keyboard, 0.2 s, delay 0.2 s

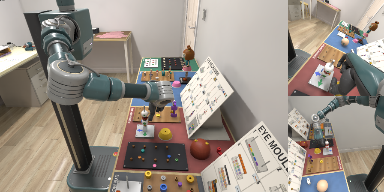R 12 513 667, -23 97 3, 12 0 99, 22, tips 17 21 107, 17 73 108, 7 43 73, -10 41 63, -22 40 58. Base. Camera 615, -2 52 85, 100 4 0

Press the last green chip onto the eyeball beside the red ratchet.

> d25 f7 s36 k1 q2 l5 x1
